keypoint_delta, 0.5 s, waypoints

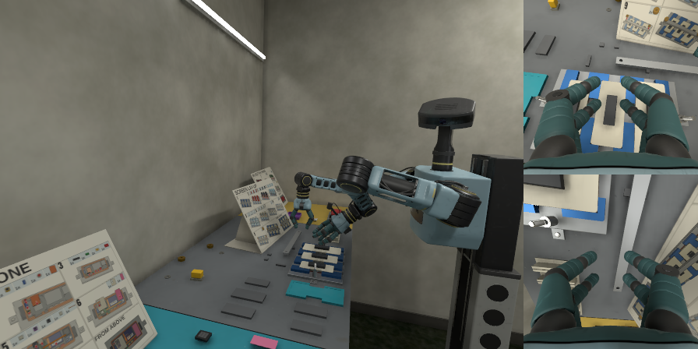R 201 435 1314, 1 100 1, -98 1 19, 36, tips 19 -26 131, 19 26 131, -19 26 131, -19 -26 132. L 238 413 1096, -75 64 15, 19 0 98, 26, tips 19 21 132, 19 -21 131, -19 -22 131, -19 22 131. Base. Camera 521, 0 15 99, 100 -2 0

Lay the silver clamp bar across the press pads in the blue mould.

R461509477492500493504499503i500500500m500500500r500500500 L500500500t500501500i500500500m500499501r500500500 B500500500
